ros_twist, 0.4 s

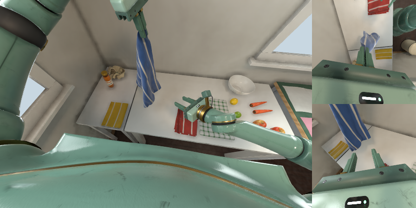R 381 -76 298, 62 62 -48, 71 -71 1, 44. L 490 110 550, 16 -21 -96, -89 39 -24, 2. Base. Head 8 60. Camera 94 9 745, 50 7 -87, 14 -99 0

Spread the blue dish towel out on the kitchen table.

right_twist: {linear: {x: 0.000, y: 0.000, z: 0.000}, angular: {x: 0.00, y: 0.00, z: 0.00}}
right_gripper: {position: 0.044}
left_twist: {linear: {x: 0.000, y: 0.000, z: 0.000}, angular: {x: 0.00, y: 0.00, z: 0.00}}
left_gripper: {position: 0.000}
cmd_vel: {linear: {x: 0.000, y: 0.000}, angular: {z: 0.000}}
head: {pan: 0.00, tilt: 0.00}
